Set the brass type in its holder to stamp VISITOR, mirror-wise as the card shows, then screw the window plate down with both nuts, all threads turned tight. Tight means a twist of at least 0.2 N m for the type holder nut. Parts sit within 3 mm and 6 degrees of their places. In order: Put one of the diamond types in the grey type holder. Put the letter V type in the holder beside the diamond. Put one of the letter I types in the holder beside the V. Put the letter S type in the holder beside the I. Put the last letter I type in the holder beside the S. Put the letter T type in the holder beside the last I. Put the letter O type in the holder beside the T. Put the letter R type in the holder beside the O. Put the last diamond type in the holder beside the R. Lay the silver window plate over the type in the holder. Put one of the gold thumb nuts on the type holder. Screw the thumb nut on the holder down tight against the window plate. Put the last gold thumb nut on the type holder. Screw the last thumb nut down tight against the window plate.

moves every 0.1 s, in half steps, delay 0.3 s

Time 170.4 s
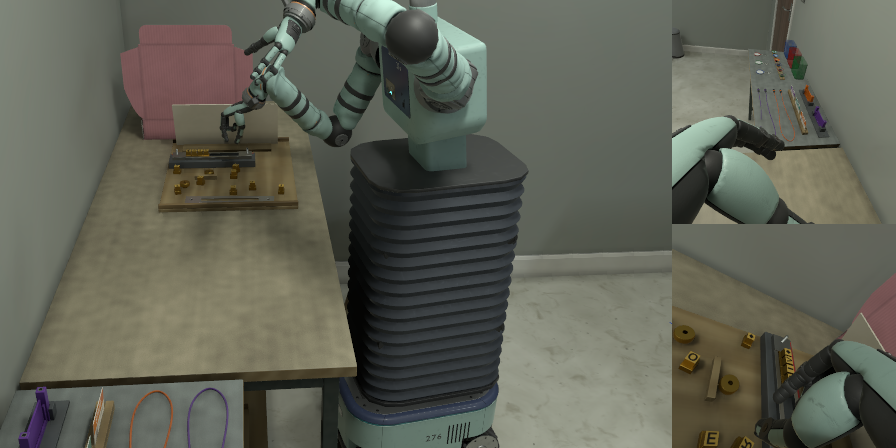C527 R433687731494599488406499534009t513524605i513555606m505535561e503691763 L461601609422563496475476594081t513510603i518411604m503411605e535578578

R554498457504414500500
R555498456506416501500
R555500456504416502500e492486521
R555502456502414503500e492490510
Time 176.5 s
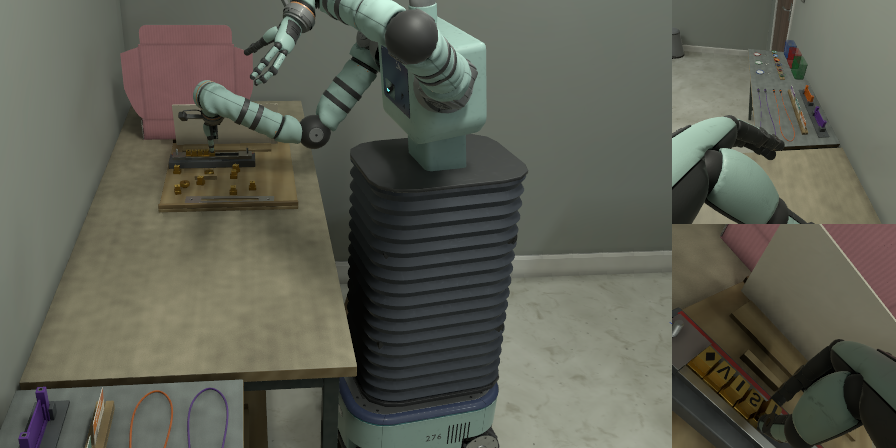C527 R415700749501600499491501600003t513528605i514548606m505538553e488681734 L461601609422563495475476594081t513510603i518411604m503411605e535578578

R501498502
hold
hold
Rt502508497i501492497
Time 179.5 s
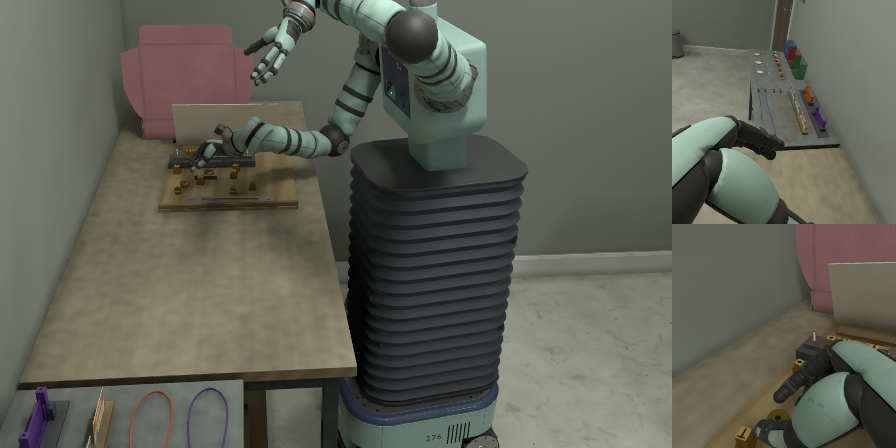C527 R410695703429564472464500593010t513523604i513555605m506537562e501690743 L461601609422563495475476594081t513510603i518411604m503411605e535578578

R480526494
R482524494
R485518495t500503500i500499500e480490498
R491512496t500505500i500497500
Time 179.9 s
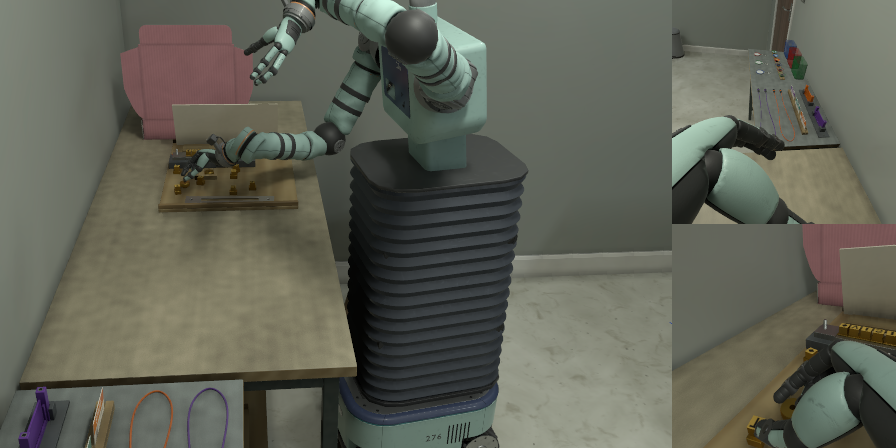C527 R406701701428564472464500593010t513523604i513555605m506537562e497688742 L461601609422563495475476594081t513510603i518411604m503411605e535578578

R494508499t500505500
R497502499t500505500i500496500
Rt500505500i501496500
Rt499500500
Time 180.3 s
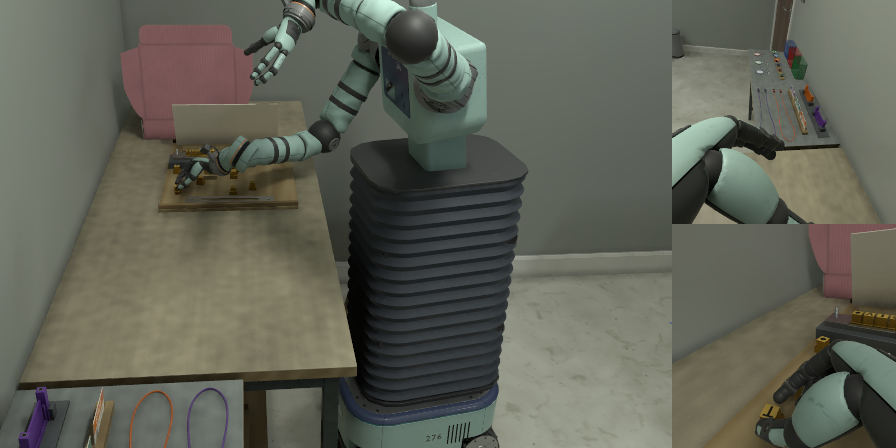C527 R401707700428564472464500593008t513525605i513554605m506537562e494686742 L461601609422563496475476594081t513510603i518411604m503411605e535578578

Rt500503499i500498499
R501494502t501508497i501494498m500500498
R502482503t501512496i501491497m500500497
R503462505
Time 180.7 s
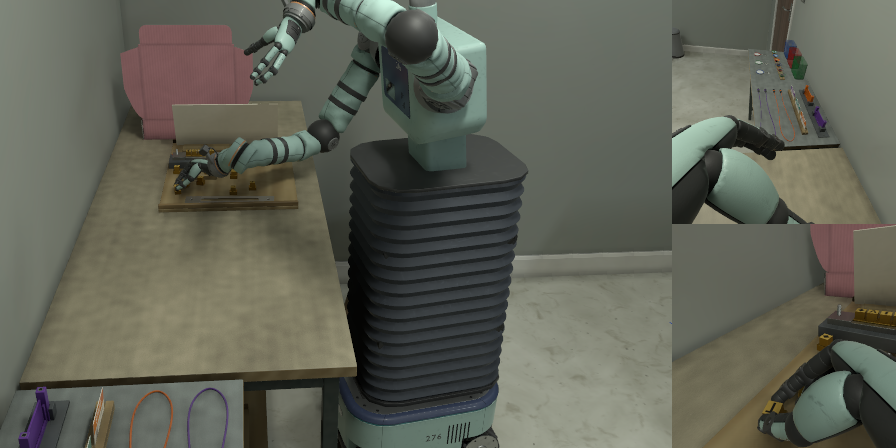C527 R401707700428564472464500593003t513528605i513552605m506537562e494686741 L461601609422563495475476594081t513510603i518411604m503411605e535578578

R506430510500502500500t501510497i501490497m500500497
R510404520500504500500e496496493
R514396534500506500500m500500497e496498498
R521406548500508500500e502500499
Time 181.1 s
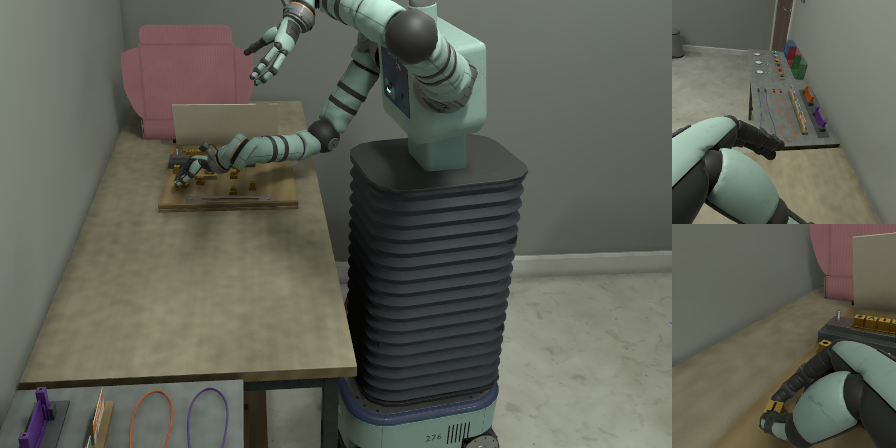C527 R401705700429564472463500593001t513530604i513551605m506537560e494686741 L461601609422563495475476594081t513510603i518411604m503411605e535578578

R530436571500512500500e516510514
R538466592501514502500m500500498
R541486604501516502500
R542496606501516502500
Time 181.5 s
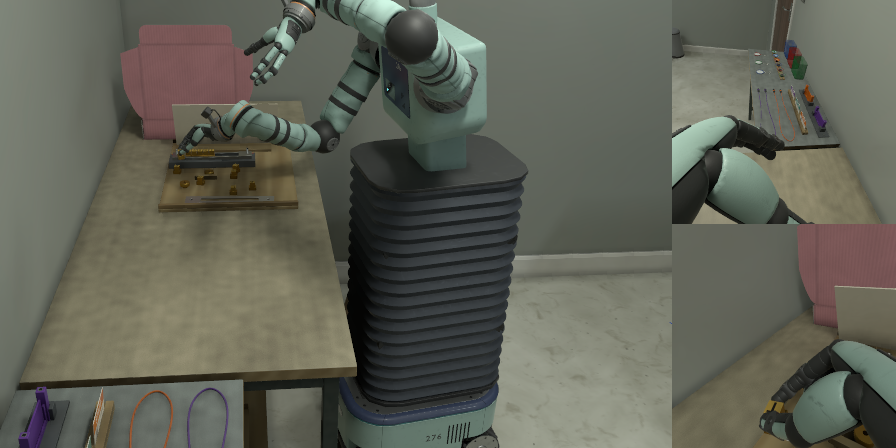C527 R404683707428565475467500594001t513530604i513551605m506537557e494686740 L461601609422563496475476594081t513510603i518411604m503411605e535578578

R541502604500516500500t502510497m500500498e539520548
R540510600500516500500e540516550
R534530582502514499500e545514550
R525554560502510499500
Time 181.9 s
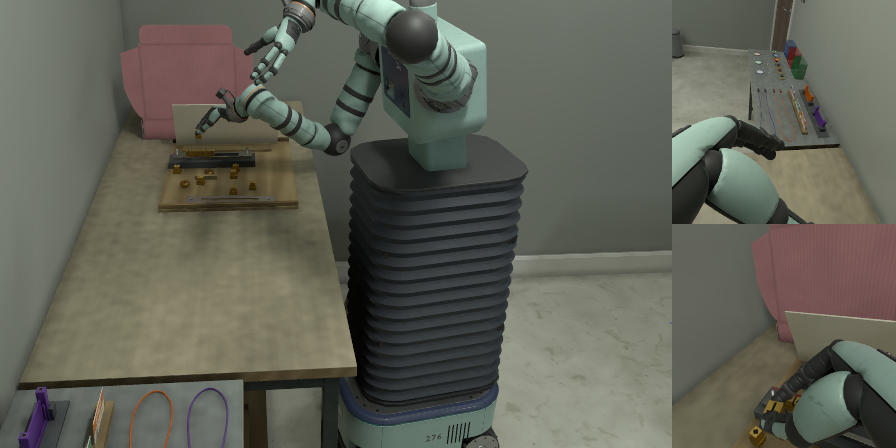C527 R413679729425564482477500597001t513530604i513551605m506537555e503691748 L461601609422563496475476594081t513510603i518411604m503411605e535578578

R516568537501506502500
R508570521501504502500
R505554509e515502521
R504532502e504500514
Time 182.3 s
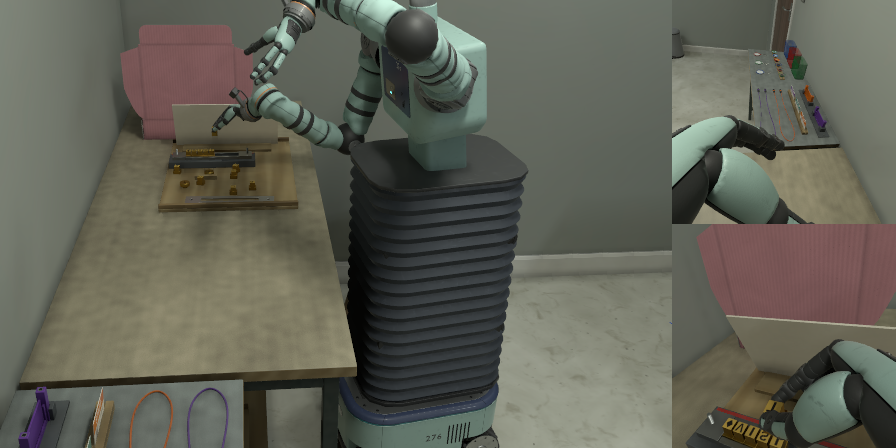C527 R420686747424564489486500599001t513530604i513551605m506537554e513694759 L461601609422563496475476594081t513510603i518411604m503411605e535578578

R503512501
hold
hold
hold
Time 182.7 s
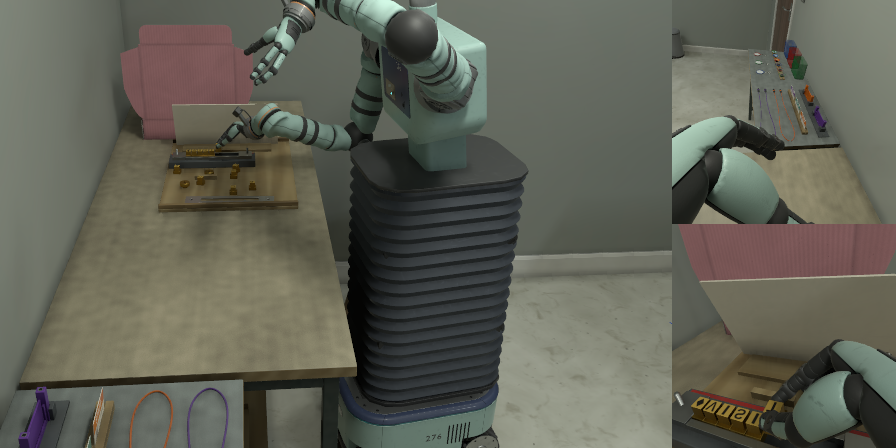C527 R421698749424564491488499599001t513530604i513551605m506537554e518695765 L461601610422563496475476594081t513510603i518411604m503411605e534578578

R500498500
R499500498500502500500
R499502498500504500500
R500504500500504500500
R501506502
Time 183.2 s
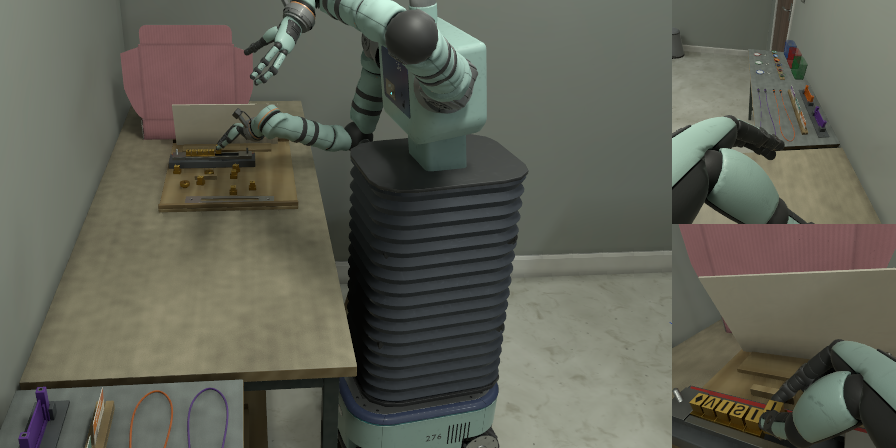C527 R420699749424564491488500599001t513530604i513551605m506537554e518695765 L461601609422563495475476594081t513510603i518411604m503411605e535578578

R501506502
R500504500
R500504500
R500504500
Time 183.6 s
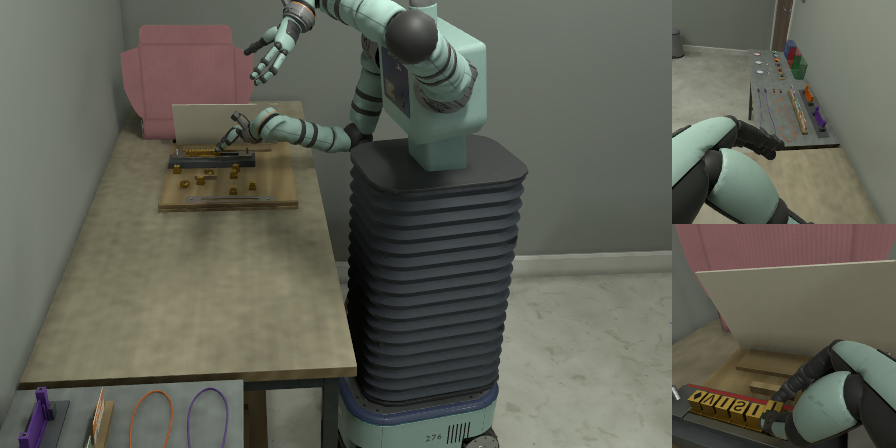C527 R420700749424564493491500600001t513530604i513551605m506537554e518695763 L461601609422563495475476594081t513510603i518411604m503411605e535578578

R501502502
hold
hold
Rt501507498i501492498m500501499
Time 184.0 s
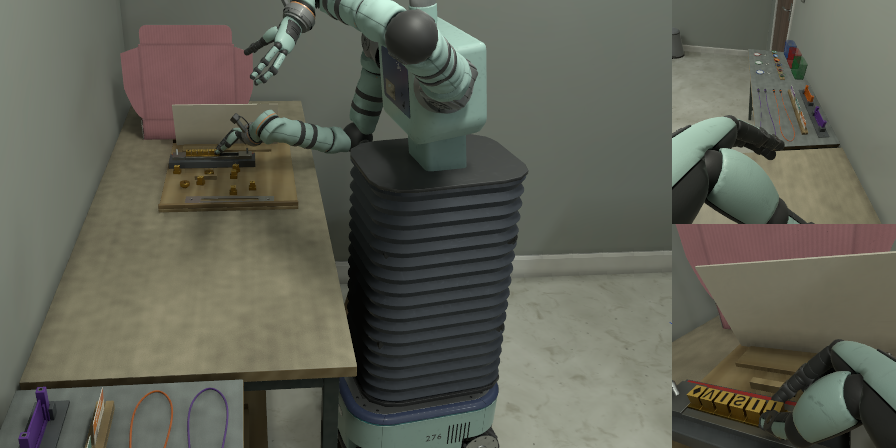C527 R420702749424564493491500600001t513530604i513551605m506537554e518695763 L461601609422563495475476594081t513510603i518411604m503411605e535578578

R501496502t500502499i500497499m500500499
R501494502t500499500i500501500m500499500
R502492499t500499500m500499501
R502480499499500498500t500499500i500502500
R502462499501496494500t500498500i500502500
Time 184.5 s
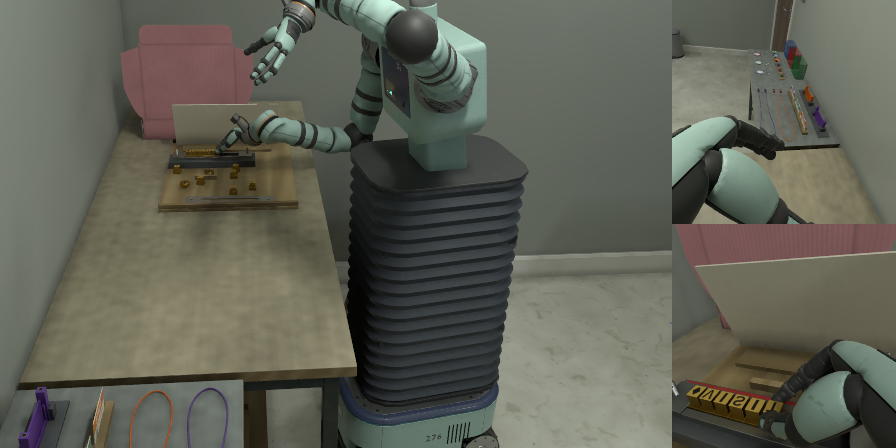C527 R420702749424564493491500600002t513530604i513551605m506538553e518695763 L461601609422563495475476594081t513510603i518411604m503411605e535578578

R499428494504488483500t500496500i500503500m500500502e466494479
R493402485504476472500t500496500i500502500m500500504e443488465
R491412470505454474500e438482491
R488436458506434480500m500498504e448480525
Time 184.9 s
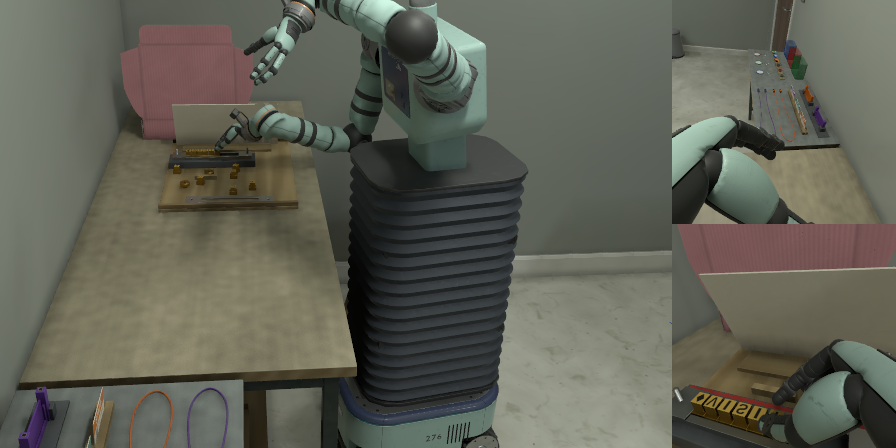C527 R420698749425566492489500599005t513528604i513553605m506537554e517695762 L461601609422563495475476594081t513510603i518411604m503411605e535578578

R487462452506424487500m499499503e461478550
R487482449505420492500m499499503e472476569
R487498449502418496500e476470579
R486510447502420499500m500501502e477466578
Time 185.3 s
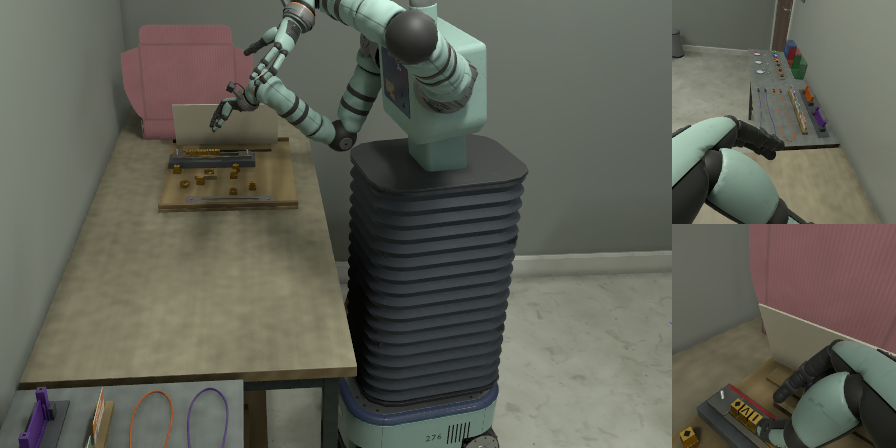C527 R418681742445579474457500590009t513524604i513555605m506536558e505692761 L461601609422563496475476594081t513510603i518411604m503411605e534578578

R487532449502426499500e483468564
R490554457501434497500e491476546
R494552475499458498500m500501501e500490526
R496540490498482501500e506500510
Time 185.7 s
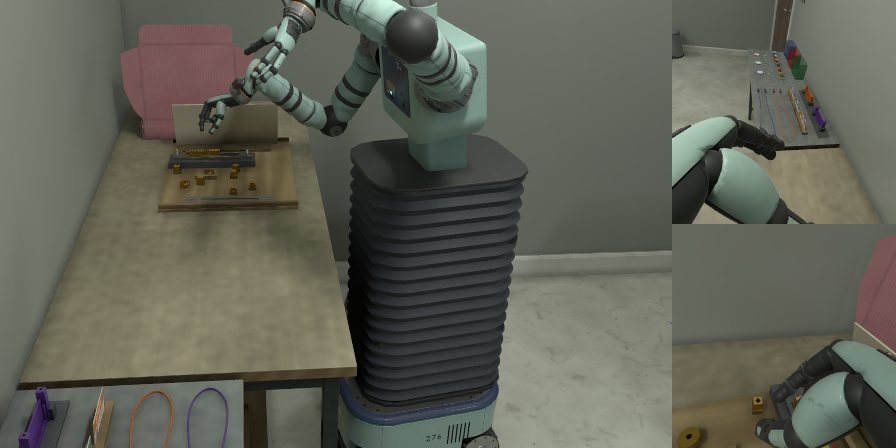C527 R416680729472582451413500549009t513524604i513555605m505535561e499686776 L461601610422563495475476594081t513510603i518411604m503411605e535578578

R499522498
R503506501
hold
hold
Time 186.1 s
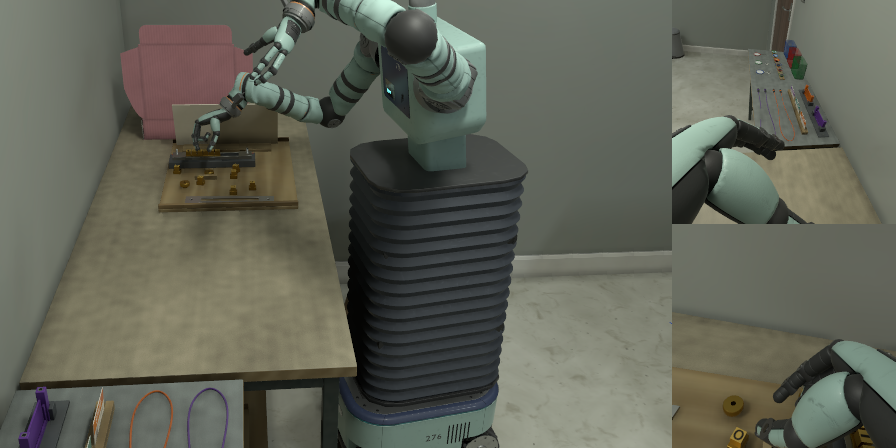C527 R414691722490583445402500518009t513524604i513555605m505536562e498683782 L461601610422563495475476594081t513510603i518411604m503411605e535578578

R500506496
R499516491
R499528487
R498536482500498500500
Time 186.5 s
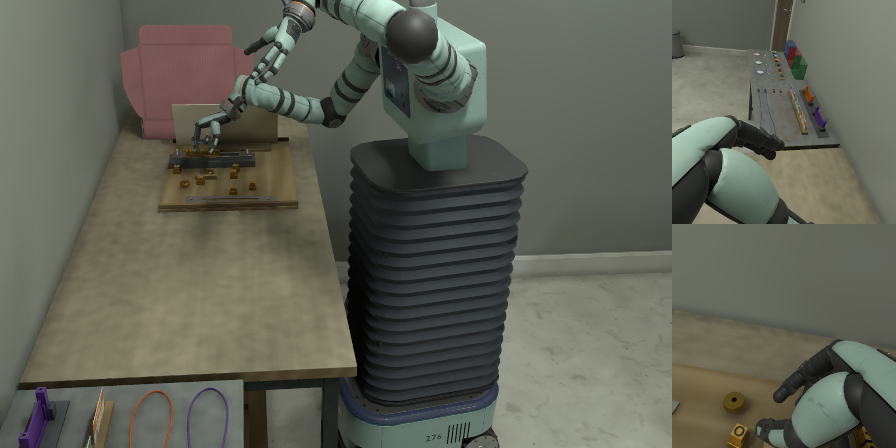C527 R414692722490583445402500518010t513524604i513555605m505536562e499683782 L461601610422563495475476594081t513510603i518411604m503411605e535578578

R500538481
R499534484
R499528487
R499522487t500502500i500497500
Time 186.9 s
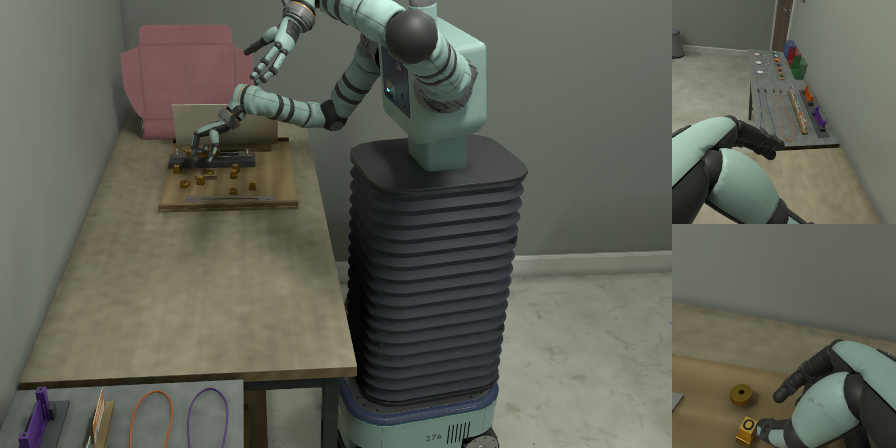C527 R414697720490583445402500518010t513524604i513555605m505536562e500685780 L461601610422563495475476594081t513510603i518411604m503411605e535578578

R499516491t500505500i500495500
R500510496
Rt500504500i500495500
R502498499i501495500
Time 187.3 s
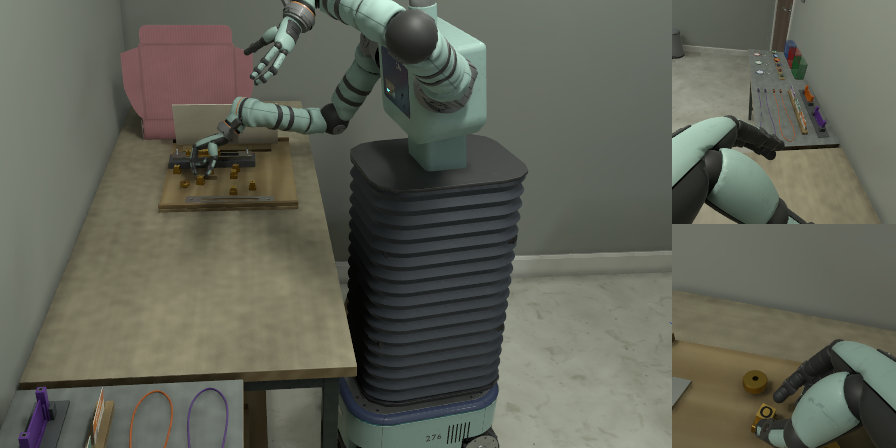C527 R413705716491583445401500517009t513524604i513555605m505536562e501686777 L461601610422563495475476594081t513510603i518411604m503411605e535578578

Rt500503499i501496499
Rt500507497i501493497m500500498
R503494501t501511496i502490496m500500497
R504482502500502500500
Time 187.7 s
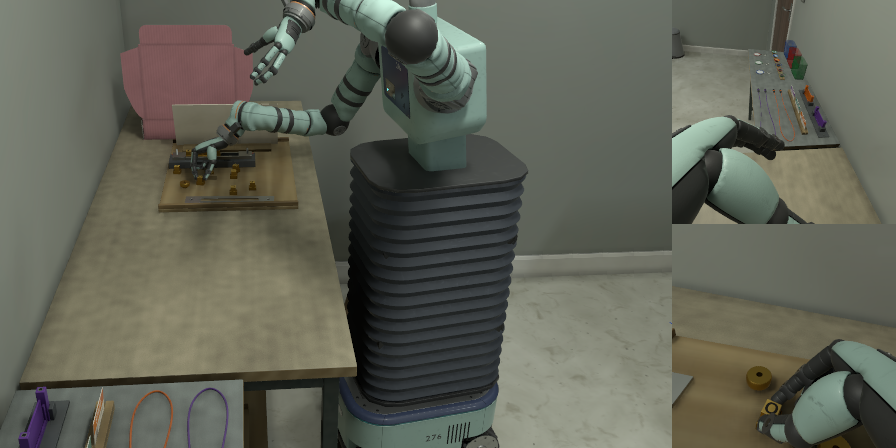C527 R413707715491583445401500517003t513528605i513551606m505537562e501687776 L461601610422563495475476594081t513510603i518411604m503411605e535578578

R504462507500506500500m500500497
R509432518500520500500
R517412534500538500500m500500497
R524424554500558500500
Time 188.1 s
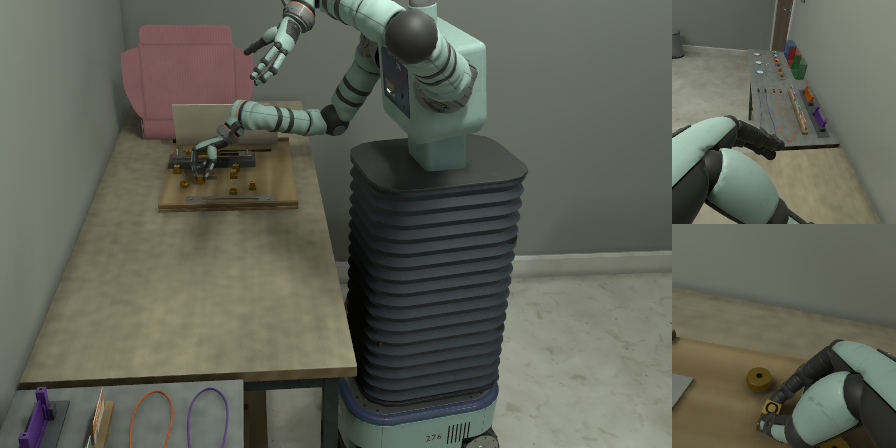C527 R413706715490583445402500518002t513529604i514550605m505537560e501687776 L461601610422563495475476594081t513510603i518411604m503411605e535578578

R529448566500572500500
R531474573500578500500m500500498
R531492573500582500500e527518448
R532502570502582499500e512508469
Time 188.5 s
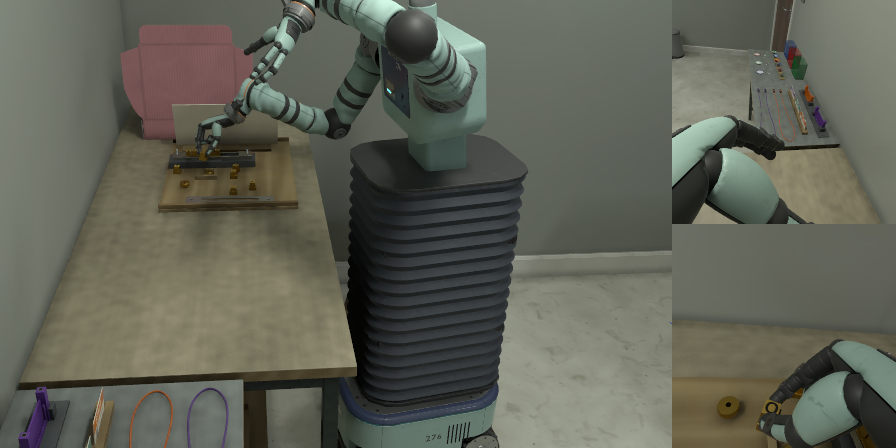C527 R415691723476583449410501544002t513529604i514550605m505537557e503689771 L461601610422563495475476594081t513510603i518411604m503411605e535578578

R529510569502580499500t502510497m500500498e503502479
R524530558502568499500e510504482
R517548543502550499500
R510544524502528499500i500490496m500501499
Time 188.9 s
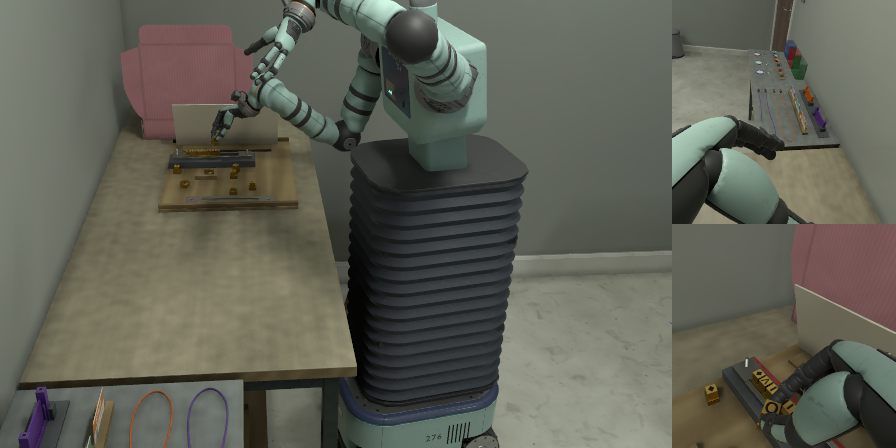C527 R421688739452583471451501587002t513529604i514550605m505537555e509693761 L461601609422563495475476594081t513510603i518411604m503411605e535578578

R505530509
R504514502500502500500
hold
hold
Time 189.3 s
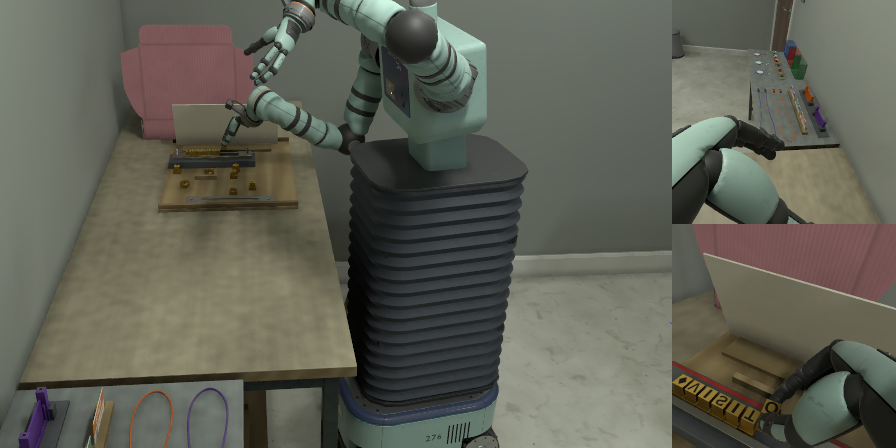C527 R425696750445583492487501599002t513529604i514550605m505537553e512694758 L461601609422563495475476594081t513510603i518411604m503411605e535578578

hold
R502500499501502502500
R501502497504504502500
R499506498503504501500
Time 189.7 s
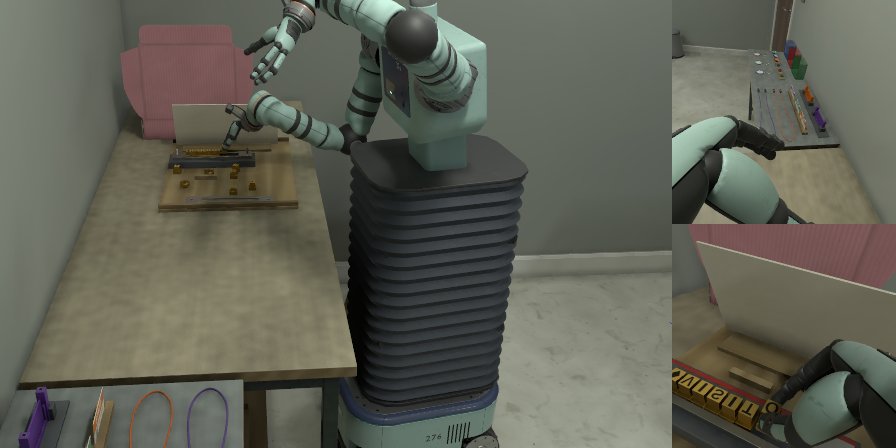C527 R425699750445583492488501599002t513529604i513550605m505538553e513695758 L461601609422563495475476594081t513510603i518411604m503411605e535578578

R497508499
R498506501
R500506500
R500506500
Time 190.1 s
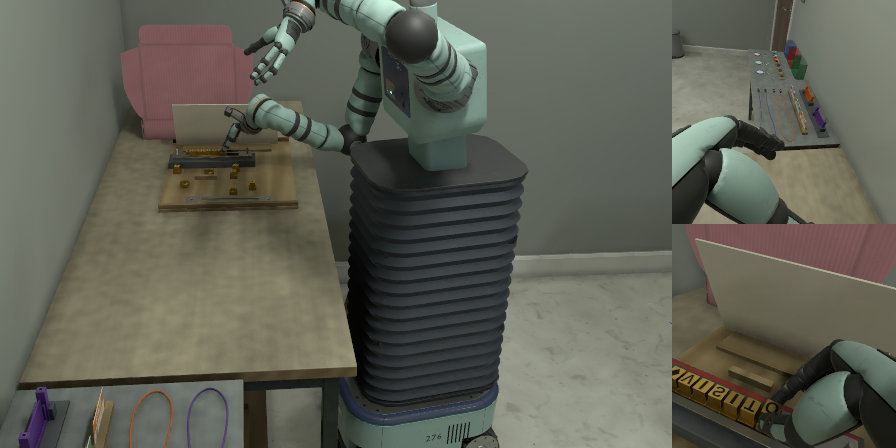C527 R424700750444583495490499600002t513529604i513550605m505538553e513695758 L461601609422563495475476594081t513510603i518411604m503411605e535578578

hold
hold
R503496501t501508498i501493498
Rt500503499i500498499
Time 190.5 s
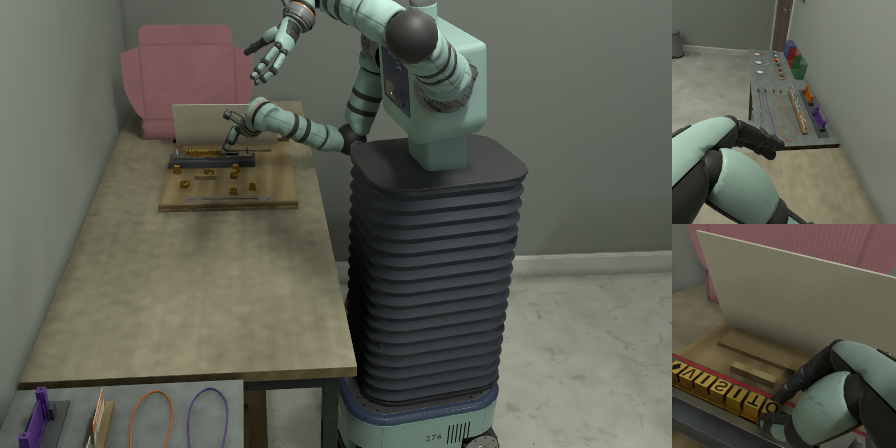C527 R424702749444583495490499600002t513529604i513549605m505538553e513695758 L461601609422563495475476594081t513510603i518411604m503411605e535578578

R501494502t500499500i500501500
R501490502i500501500
R503478501500498500500t500498500i500501500
R502458499501492497500t500498500i500502500e486496500
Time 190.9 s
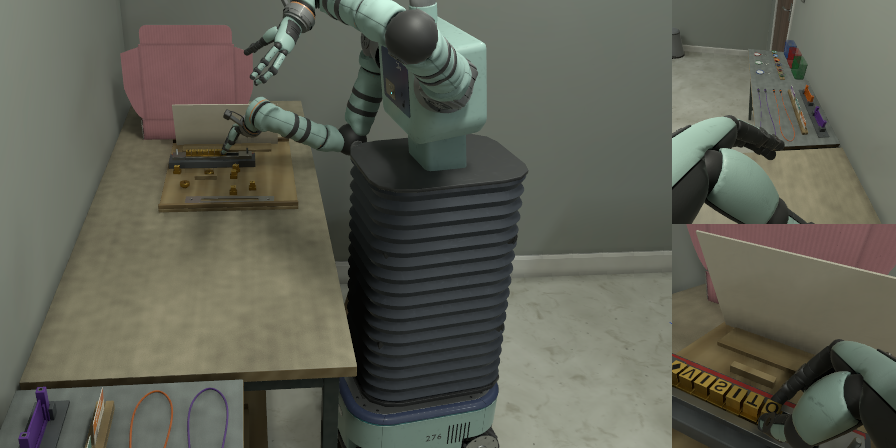C527 R424702749444583495490499600003t513528604i513551605m505538553e513695758 L461601609422563495475476594081t513510603i518411604m503411605e535578578

R503426498502474492500t500497500i500503500m500500502e473492502
R506402494505454485500m500500503e464490499
R508416490508436479500t500498500i500502500m500499503e463488509
R508446490511426477500m500499506e468486524
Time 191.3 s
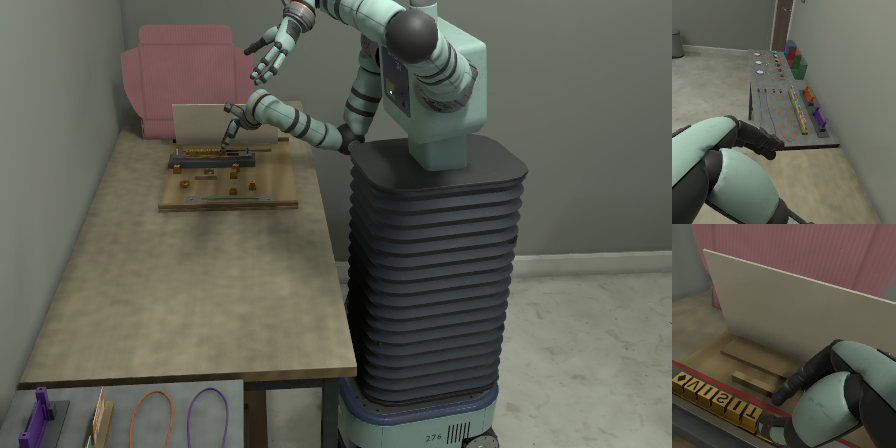C527 R424695749446584492484499599007t513526604i513552605m505538553e512694758 L461601609422563495475476594081t513510603i518411604m503411605e535578578

R510470489517422478500m500500504e474486537
R509484488520420478500m500501503e476484545
R509490485522420482500m500500502e479482553
R510494482522422486500m500500502
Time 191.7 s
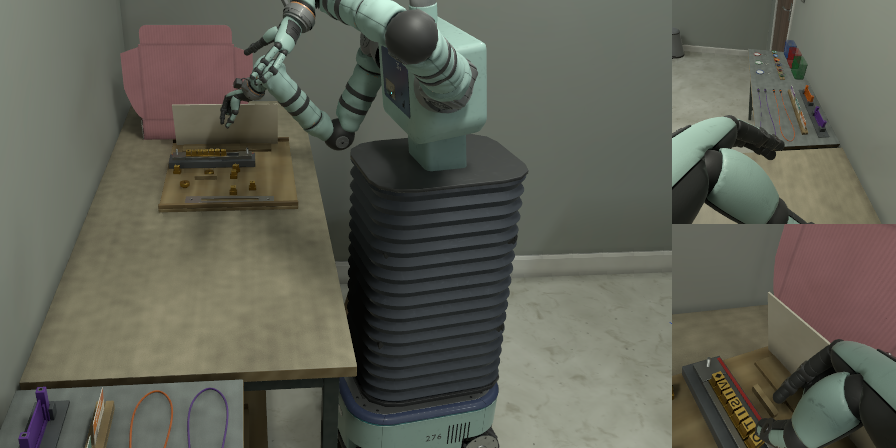C527 R426680746468592477439498579009t513524604i513555605m505537558e505692760 L461601609422563496475476594081t513510603i518411604m503411605e535578578

R510498482524422490500
R511498484526420493500m500500502
R513498483527420498500
R514498482527420502500
